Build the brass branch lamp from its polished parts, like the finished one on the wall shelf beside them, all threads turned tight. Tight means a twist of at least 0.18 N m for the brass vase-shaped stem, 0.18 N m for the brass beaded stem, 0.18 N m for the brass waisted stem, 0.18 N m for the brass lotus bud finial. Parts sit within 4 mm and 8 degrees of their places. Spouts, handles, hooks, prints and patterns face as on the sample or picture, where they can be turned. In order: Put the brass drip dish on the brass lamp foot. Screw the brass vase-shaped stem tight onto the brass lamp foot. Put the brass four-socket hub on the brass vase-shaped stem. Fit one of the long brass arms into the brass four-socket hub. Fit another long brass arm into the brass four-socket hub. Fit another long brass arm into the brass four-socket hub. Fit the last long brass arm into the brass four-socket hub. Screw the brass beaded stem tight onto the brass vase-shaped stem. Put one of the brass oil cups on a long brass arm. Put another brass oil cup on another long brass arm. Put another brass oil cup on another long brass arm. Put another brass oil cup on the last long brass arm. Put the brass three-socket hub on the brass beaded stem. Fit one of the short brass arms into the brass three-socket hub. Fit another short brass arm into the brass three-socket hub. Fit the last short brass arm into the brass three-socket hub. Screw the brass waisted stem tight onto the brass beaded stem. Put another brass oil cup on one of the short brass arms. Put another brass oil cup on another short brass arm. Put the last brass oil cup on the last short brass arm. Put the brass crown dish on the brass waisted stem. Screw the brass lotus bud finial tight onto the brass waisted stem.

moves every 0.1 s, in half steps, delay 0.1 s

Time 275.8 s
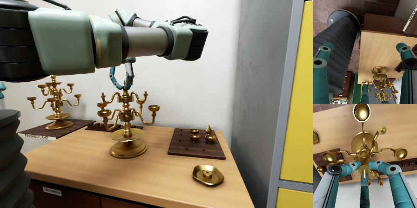C511 R473510396500600500444500583019t500482646i515508645m484508646e527477358 L355514378530595495467515593142t500582647i571459647m429459647e287487341

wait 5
Rt500504498i496498498m505496498
R497494497500496500500t500499500i499500500m501500500
R497494497500484500500t500498500i501501500m499501500
R499494496500464500500t500498500i502502500m498501500
R499494496500432500500t500497500i503502500m497502500
R499496496500398500500t500493500i507503500m494504500
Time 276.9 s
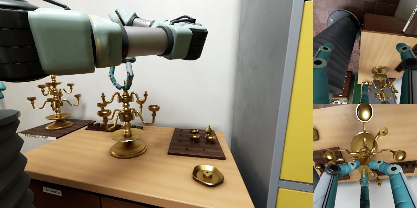C511 R473510396500600500437500577024t500479646i516510646m482510647e527477359 L355514378530595495467515593142t500582647i571459647m429459647e287487341

R500496497501370501500i506503501
R499498499501354501500i505503501e499480496
R499498499501344501500
R497498497500340500500
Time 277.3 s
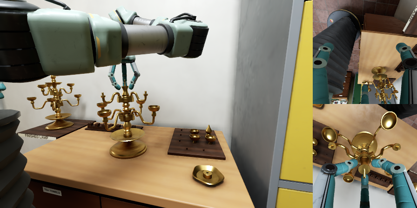C511 R473510396499600500403499525037t500473646i523513647m477513647e527476358 L355514378530595495467515593142t500582647i571459647m429459647e287487341

R499496496500338500500
R499496496500338500500
R500496497501338501500
R499496499501338501500
